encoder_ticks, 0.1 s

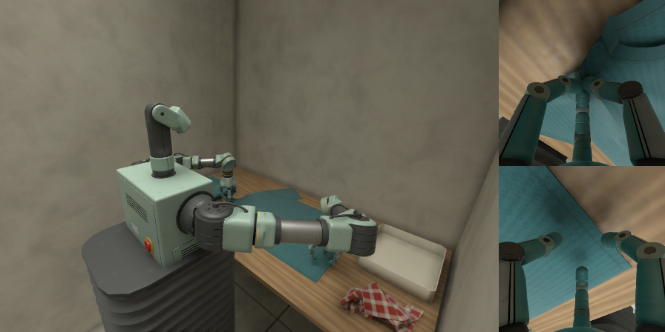R joints 86 49 -102 92 -119 89 -1, 520 -313 842, 0 0 -100, -95 -31 0, 54, tips 0 -35 146, 30 18 146, -30 17 146. L joints 70 47 -72 94 -141 114 6, 519 293 866, 0 0 -100, 100 -1 0, 0, tips 0 9 144, 5 -3 141, -5 -2 141. Torso joints 355. Base. Camera -254 -624 1531, 67 65 -36, 70 -71 2
3028,2609,883,3091,693,3059,2033,54,0,-35,146,30,18,146,-30,17,146,2841,2587,1228,3120,440,3350,2115,0,0,9,144,5,-3,141,-5,-2,141,355,0,0,2048

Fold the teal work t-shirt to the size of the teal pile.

3026,2607,878,3087,695,3050,1996,62,0,-39,146,34,20,146,-34,19,146,2841,2587,1228,3120,440,3351,2115,17,0,-11,130,-17,10,123,17,10,123,355,0,0,2048
